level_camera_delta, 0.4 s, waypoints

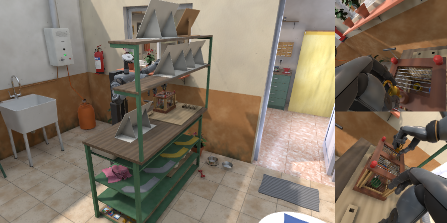R -171 683 2301, -1 100 0, 69 1 73, 70, tips 16 3 124, 27 90 125, 6 90 125, -13 40 66. L -33 687 2512, 0 100 0, 28 0 -96, 16, tips 16 -30 123, 25 -64 124, 6 -62 123, -14 -43 57. Base. Camera 1857, 0 36 93, 100 0 0

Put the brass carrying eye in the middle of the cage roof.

R500500501500500499501t500500500i500500500m500500500r500500499 L500503499499503500485t501489497i499506498m500505498r500501500 B501500500
